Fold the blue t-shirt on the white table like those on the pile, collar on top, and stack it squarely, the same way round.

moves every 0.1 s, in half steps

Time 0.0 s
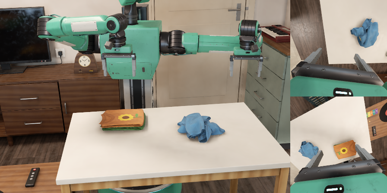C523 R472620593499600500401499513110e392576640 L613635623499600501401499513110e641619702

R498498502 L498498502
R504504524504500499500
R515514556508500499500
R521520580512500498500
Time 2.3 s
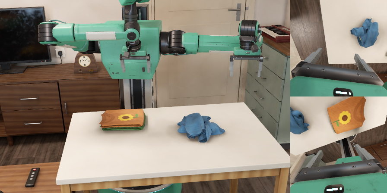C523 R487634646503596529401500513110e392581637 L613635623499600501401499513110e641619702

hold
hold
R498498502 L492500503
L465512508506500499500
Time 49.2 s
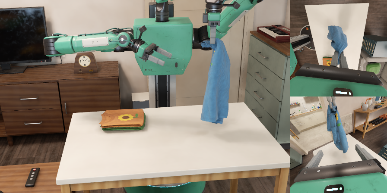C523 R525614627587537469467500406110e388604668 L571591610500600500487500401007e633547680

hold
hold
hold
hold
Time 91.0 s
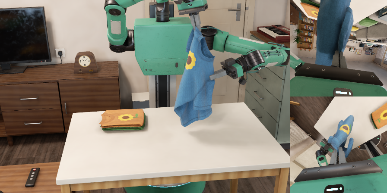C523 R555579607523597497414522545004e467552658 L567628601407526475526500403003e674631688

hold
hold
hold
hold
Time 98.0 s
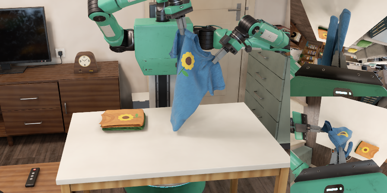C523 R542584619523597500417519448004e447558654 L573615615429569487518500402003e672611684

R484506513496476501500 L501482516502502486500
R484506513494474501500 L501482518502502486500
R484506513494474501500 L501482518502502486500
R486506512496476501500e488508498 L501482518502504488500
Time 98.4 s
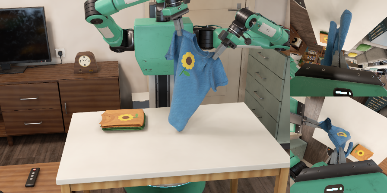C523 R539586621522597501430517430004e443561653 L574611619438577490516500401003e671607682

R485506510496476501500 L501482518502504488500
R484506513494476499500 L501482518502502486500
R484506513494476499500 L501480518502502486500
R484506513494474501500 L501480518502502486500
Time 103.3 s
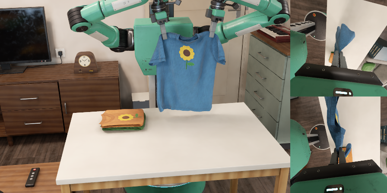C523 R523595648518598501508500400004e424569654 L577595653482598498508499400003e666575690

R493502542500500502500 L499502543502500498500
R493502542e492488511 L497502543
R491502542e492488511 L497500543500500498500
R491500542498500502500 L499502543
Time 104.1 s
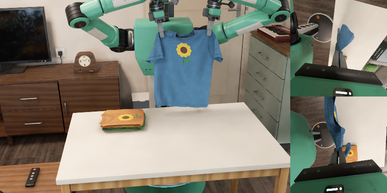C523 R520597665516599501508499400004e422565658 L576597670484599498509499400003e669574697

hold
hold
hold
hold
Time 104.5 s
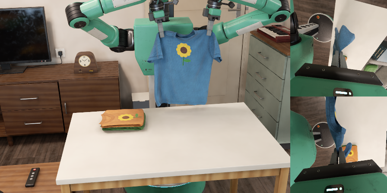C523 R520597665516599501508500400004e422566658 L576597670484599498508500400003e669574697

hold
hold
hold
hold
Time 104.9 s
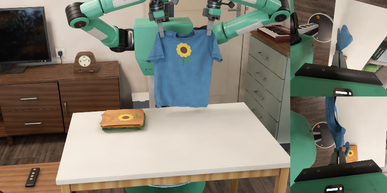C523 R520597665516599501508500400004e422566658 L576597670484599498508499400003e669574697

hold
hold
hold
hold
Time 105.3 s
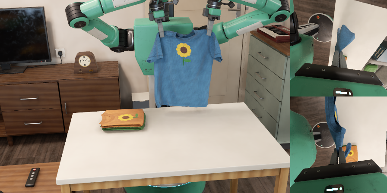C523 R520597665516599501508500400004e422566658 L576597670484599498508499400003e669574697

R499510484500500502500 L500508486500500498500
R500520465499500504500 L501518467501500496500
R501524457499500506500 L501524457501500494500
R499524458 L503524457501500494500
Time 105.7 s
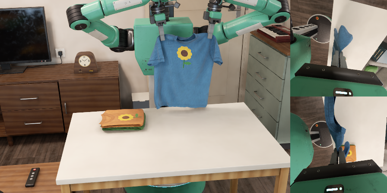C523 R521600659513599501508500400004e423568655 L577600664487599499509500400003e668575694

R500522462499500504500 L502522461
R500522462499500504500e509510491 L502522461499500496500
R502524461499500504500 L502522461499502494500
R500526462499500504500 L502524461
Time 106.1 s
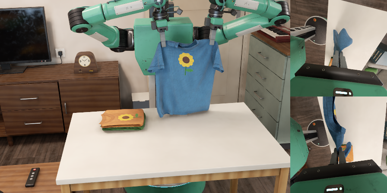C523 R521606650510599501508500400004e425571653 L578606655490600500508500400003e666576689

R500528464501500504500 L500528464499500496500
R502528463501500504500 L500528464499500496500
R500528464499500504500 L500526464499500496500
R500526464 L502526463499500496500e489502484
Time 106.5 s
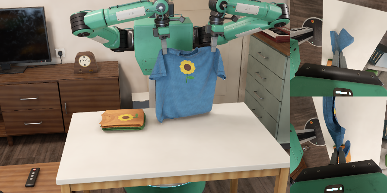C523 R522612641507600501508500400004e428575650 L579612646493600500508500400003e665578685

R500528464499500504500 L502528463499500496500
R500528464 L500526464499500496500
R500528464499500504500e513512490 L500528464499500496500
R500528464e513512490 L500528464499500496500
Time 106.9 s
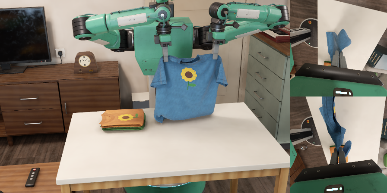C523 R523619632504600501508500400004e430578648 L580619637496600500508501400003e663579681

R502528465499500504500e513512490 L500530465499500496500
R501532467 L501532467499500496500
R501534467499500504500 L501532469499500496500
R501534467 L501532467499500496500
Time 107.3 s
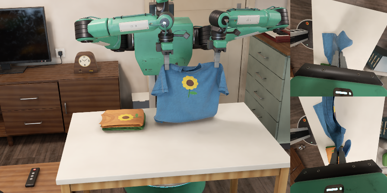C523 R523625625501600500508500400004e433581645 L580625630498600500508500400003e661581677

R501532467498500502500 L501532467499500496500
R499532468499500504500 L499532468499500496500
R499532468 L499532468499500496500
R501532467499500504500 L501532467499500496500
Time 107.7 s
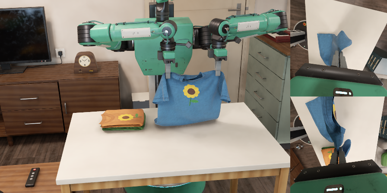C523 R524633618498600500508500400004e436585643 L581633623501600501508500400003e658584673

R501534467 L501532467499500496500
R501534467499500504500 L501534469499500494500
R501532467e519514491 L501532467e482506479
R501532469499500504500 L501532467499500496500
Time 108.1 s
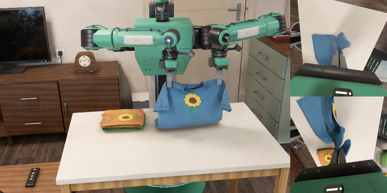C523 R525641609495600500508500400004e439589641 L581641614505600501508500400003e655586668

R499534470 L501534469
R501534469500500502500 L501534469500500498500
R501534469500500502500 L499534470499500496500
R499536470498500502500 L499534470
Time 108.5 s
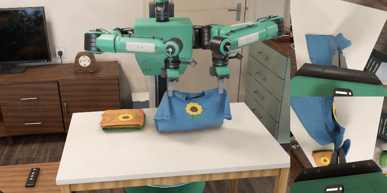C523 R525649602493600500508501400004e443593639 L582649607507600501508500400003e652589664

R499534470498500502500 L501534471
R501534469 L501534471500500498500
R501534469498500502500 L501534469499500496500
R499536470498500502500e525518494 L499534468e476512476
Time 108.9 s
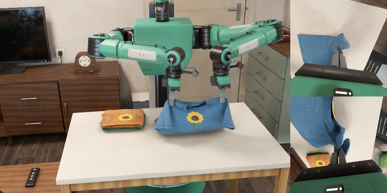C523 R526657595491600499508500400004e447598637 L583657600509600501508501400003e649592660

R501534469498500502500e527516494 L499534470500500498500e476512478
R499530472498500502500 L502532473499502496500
R499520484 L499518484
L497504496
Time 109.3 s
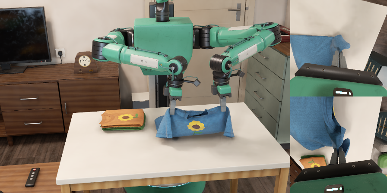C523 R526664589489599499508500400004e451601636 L583664594511599501508501400003e645594656

hold
hold
hold
hold
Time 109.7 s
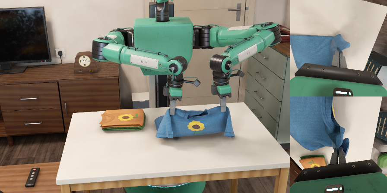C523 R526664589489599499508500400004e451601636 L583664594511599501508500400003e645594656

L500500500
hold
hold
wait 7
R498500498500510500500 L499498496500492500500
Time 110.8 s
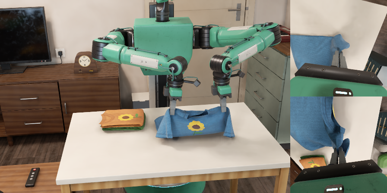C523 R526664589489599499508500400004e451601636 L583664594511599501508500400003e645595656

R499502492500522500500 L499500492500484500500
R500502490500526500500 L498502490500480500500
R501502492500526500500 L498504490500480500500
R501502492500526500500 L497502492500482500500
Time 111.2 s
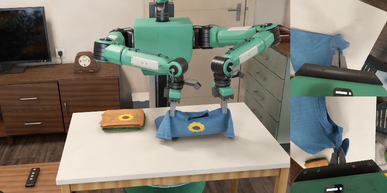C523 R526665587489599501490500400004e453602636 L584665591510599503521500402003e644595655

R499504492500526500500 L497502492498482500500
R499504492500526500500 L498502490498482500500
R501502492500526500500e516502499 L498502490500482500500
R501502492500526500500 L499502492500482500500
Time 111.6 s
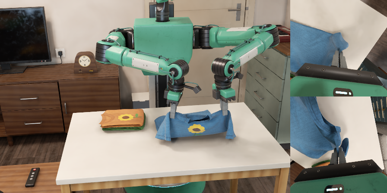C523 R527666584490599503471500404004e456603636 L583666589510599504534500406003e642596654

R498502490500526500500 L499502492500482500500
R499504492500526500500 L499502492500482500500e484496490
R501504492498526500500 L498502490500480500500e484498490
R501504492498526500500 L498500490500480500500
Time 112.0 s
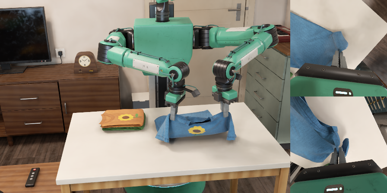C523 R527667582490599505452500412004e458604635 L584667587509599505547500412003e640596653

R499502492500524500500 L499502492500484500500
R499500496500516500500 L499500496498490498500
R498498500
L496496503
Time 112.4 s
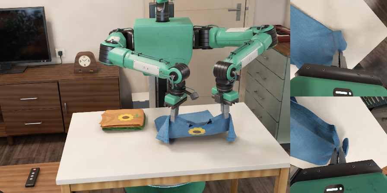C523 R527668580491599506442500418004e459605635 L584668585509599505554500416003e640596652

L498498502500500500500
hold
hold
hold
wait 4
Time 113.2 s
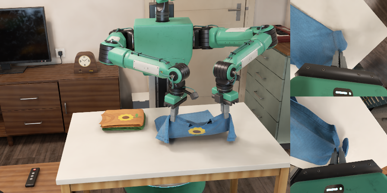C523 R527668581491599506442500418004e459605635 L584668585509599505554500416003e640596652

R492498501494500491500 L488506502497500505500
R488498500487500482500 L480514501495500509500
R482498501484502478500 L476518502494500511500
R484498503486500478500e438502508 L478518500494500511500
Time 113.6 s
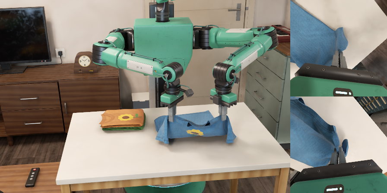C523 R525668580501600499442500419004e449606636 L581671585503600502554500416003e641599652

R488498502490500485500e459502507 L480518501495500507500
R488496502495500493500 L478516504
R488498502 L476514504498500502500
R488498500 L476514504
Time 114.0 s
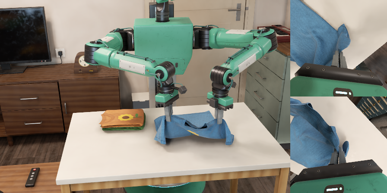C523 R523668580509599494442500418004e442606637 L577674585500600500554500416003e640601651

R488498500 L476514504
R488498502 L476514504
R488498502 L478512502
R488498502 L478514502
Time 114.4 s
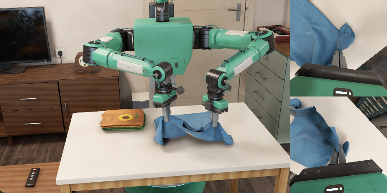C523 R521668580509599494442500418004e440606638 L572678585500600500554500416003e637603649

R488498502 L478514504e475498486
R490498502 L477516506e471486486
R490498502 L477516506500500500500e468476487
R492498501 L481516505e466474487
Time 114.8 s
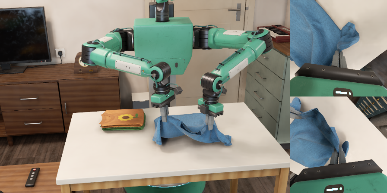C523 R519668580509599494442500418004e438606638 L567682585500600500554500416003e632600647

R492498501 L480516503e466478487
R492498503 L480516503e464478488
R492498503 L480516503e464482488
R494498501 L482514503e468490489
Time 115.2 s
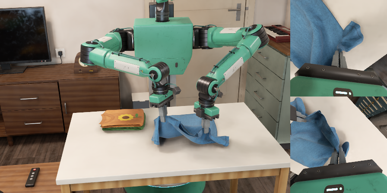C523 R517668580509599494442500418004e437606638 L562686586500600500554500416003e625594645

R496498501 L490510504e478498491
L496502503
hold
hold
hold
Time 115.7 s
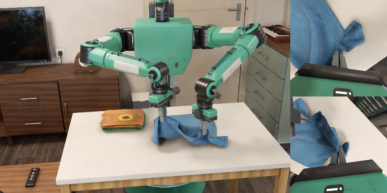C523 R517668580509599494442500418004e437606638 L561688586500600500554500416003e623593644

hold
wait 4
R502498500 L505500493498504502500
R506500499 L511504482497506507500
R510500498 L515506477495508507500
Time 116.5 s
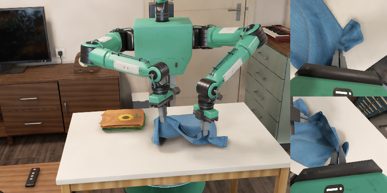C523 R517668579509599494442500418004e438606638 L562688584497600499552501415003e625594645

R510500498 L515506477495508507500
R508500497 L513506480495508509500
R506502497 L511506480495510509500
R508502497 L511504478495510507500
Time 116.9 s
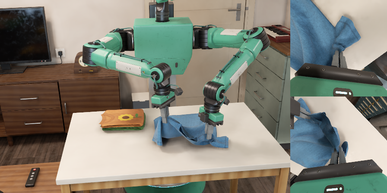C523 R519669578509599494442500418004e440607637 L565690579491600496546501411003e628598645

R508502499 L513504480495508507500
R512502500500496500500 L518504483
R517504503500494502500 L520504487498502502500
R519508505500492502500 L520502489
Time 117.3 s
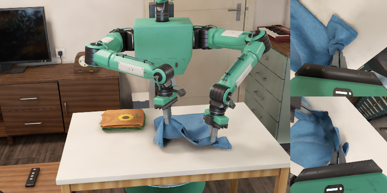C523 R522670578508600495444500417004e443607637 L569691575488599494542500409003e630602646

R519510507500490502500 L525500490
R519508507500488502500 L525500490e500508498
R519508507500490502500 L525502492e500508498
R519508507500490502500 L525500490e502510500
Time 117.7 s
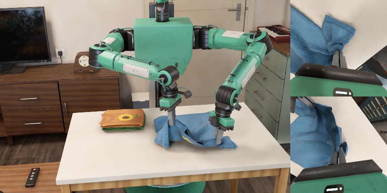C523 R526672579507600496450500413004e447609636 L574692572488599495542500409003e632603646

R521508507500490500500 L525500490e502510500
R521510507500490500500 L523500492498504502500
R519512507 L521500495499506504500
R520512509500498500500 L520500499499510504500
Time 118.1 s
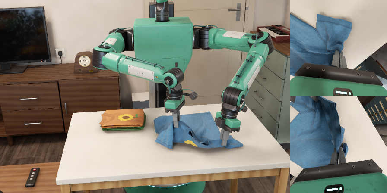C523 R532675580507600497457500410004e452610635 L580693570486599494540500408003e634604648

R520512509 L518498501497512507500
R522512509 L516496501497514507500
R522512509e526502498 L516498501497514507500
R522512509e526504498 L518498499497512507500
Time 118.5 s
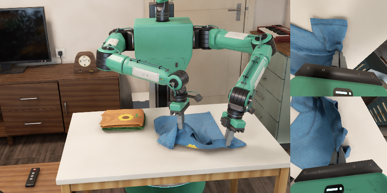C523 R536677581507600497457500410004e456611635 L584693570481598494532500405003e639607650

R522512509500500500500 L518498499497512509500
R520514511 L516496501497512507500
R518514509 L514500502499510504500
R519514507 L511496502
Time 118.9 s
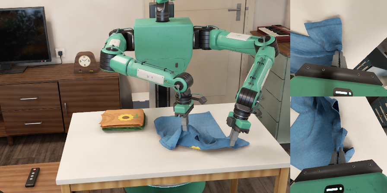C523 R541681583507600497457500410004e460613635 L588693569475597494522500403003e642610652

R519516507 L511498502
R517518507 L509498503
R517518507 L509498503
R519516507 L509498503
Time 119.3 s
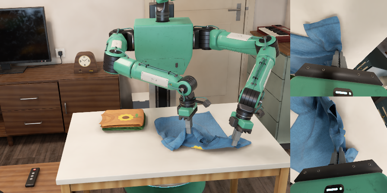C523 R546685584507600497457500410004e464616635 L591693569475597495522500402003e644610653

R517514507 L509498503e495498497
R509508505
L498496502
R498498502
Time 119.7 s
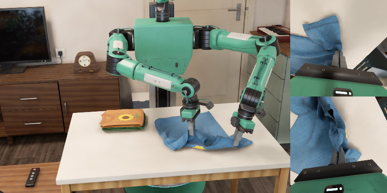C523 R548688585507600497457500410004e466617635 L592693570475597495522500402003e644609653

R498498502
hold
hold
R494500491 L496496503500502498500
R491504479 L496496501501504494500
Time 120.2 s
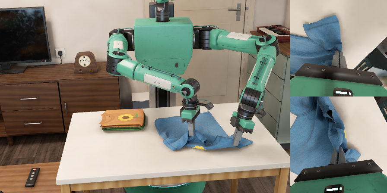C523 R548688583507600497457500410004e466618635 L592693570476597495521500402003e644609653

R490506475 L494498501501506492500
R490506477 L494498501501504492500
R490506477 L496496501501504492500
R490506477 L496496501501504492500
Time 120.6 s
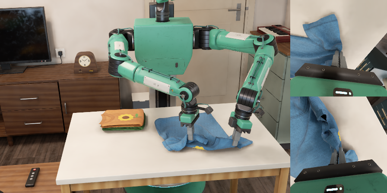C523 R546690578507600497457500410004e469620635 L591693569481598496518500402003e641608651

R490506477500498500500 L496498501501506492500
R488504478 L496498501501504492500
R484502478500494502500 L494498501
R481502481501488504500 L492498499500502498500
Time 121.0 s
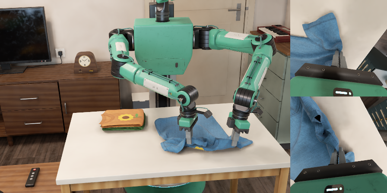C523 R544691572505600498460500408004e472622635 L590693569486599497516500401003e638607650

R479502485501484504500 L492498499
R477502485501482504500e517500503 L492498499
R475502484501482504500 L492498499
R477500483501482504500 L490498500
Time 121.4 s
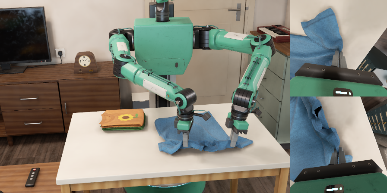C523 R540692568503600499471500404004e474622636 L589693568486599498515500401003e637607649

R477502483501484504500 L492498499
R477502485501484504500 L491498497
R476502488499482504500 L489498498502502498500
R472500488499480504500 L489498498501506494500
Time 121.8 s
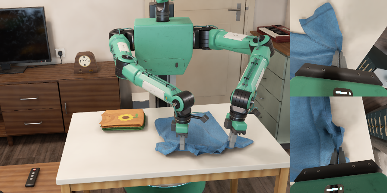C523 R535693564499600500486500401004e476623636 L587693567487599498514500401003e635608648

R470500489501482504500 L489498498501506492500
R472500492501482504500 L491498497500506490500
R476500492500482502500 L491498495501506492500
R478500487500486502500 L492500491499506494500
